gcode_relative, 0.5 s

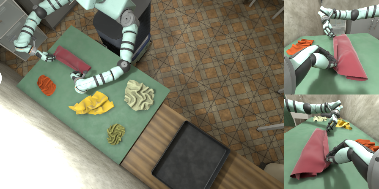R 642 -109 31, -58 26 -77, 41 91 0, 0, tips 12 36 105, 18 42 105, 3 41 106. L 633 115 32, -58 -26 -77, -41 91 0, 0, tips 13 -37 104, 18 -47 105, 3 -41 107. Base. Camera 756 750 1245, -20 -15 -97, -57 82 -1

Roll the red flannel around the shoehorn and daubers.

T1 G91 G1 X18.8 Y-1.1 Z-3.1 A-1.5 B-3.4 C-1.3 S15.4
T1 M100 (thumb) -4.0 -40.9 17.5
T1 M100 (index) 2.2 30.1 10.7
T1 M100 (middle) -1.4 23.6 6.6
T2 G91 G1 X19.1 Y1.3 Z-3.3 A1.6 B-3.7 C1.5 S15.6
T2 M100 (thumb) -4.4 41.4 18.2
T2 M100 (index) 1.3 -24.4 10.3
T2 M100 (middle) -0.8 -25.0 6.8
